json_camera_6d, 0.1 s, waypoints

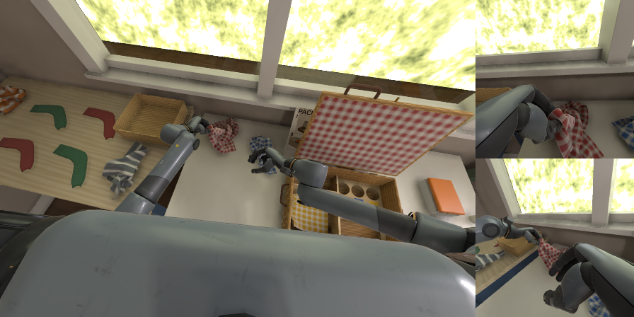R 61 25 673, -71 41 58, -13 -88 46, 26, tips 16 25 124, 25 68 125, 6 68 125, -13 40 66. L -134 -129 827, 52 28 81, 15 90 -41, 0, tips 17 -47 121, 24 -57 125, 6 -49 122, -14 -43 56. Base. Head 6 63. Camera 1602, 0 -46 -89
{"right": {"position": [0.061, 0.025, 0.673], "rotation": [-0.693, -0.246, -0.677, -0.134, -0.880, 0.456], "gripper": 0.026, "thumb": [0.016, 0.025, 0.124], "index": [0.025, 0.068, 0.125], "middle": [0.006, 0.068, 0.125], "ring": [-0.013, 0.040, 0.066]}, "left": {"position": [-0.134, -0.129, 0.827], "rotation": [0.843, -0.334, -0.421, 0.153, 0.900, -0.408], "gripper": 0.000, "thumb": [0.017, -0.047, 0.121], "index": [0.024, -0.057, 0.125], "middle": [0.006, -0.049, 0.122], "ring": [-0.014, -0.043, 0.056]}, "base": [0.000, 0.000, 0.000], "head": [0.101, 1.098]}

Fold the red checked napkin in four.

{"right": {"position": [0.060, 0.025, 0.673], "rotation": [-0.693, -0.233, -0.682, -0.143, -0.883, 0.448], "gripper": 0.026, "thumb": [0.016, 0.025, 0.124], "index": [0.025, 0.068, 0.125], "middle": [0.006, 0.068, 0.125], "ring": [-0.013, 0.040, 0.066]}, "left": {"position": [-0.121, -0.132, 0.752], "rotation": [0.834, -0.299, -0.464, 0.094, 0.906, -0.414], "gripper": 0.000, "thumb": [0.021, -0.070, 0.107], "index": [0.022, -0.038, 0.117], "middle": [0.006, -0.038, 0.116], "ring": [-0.013, -0.043, 0.057]}, "base": [0.000, 0.000, 0.000], "head": [0.088, 1.095]}
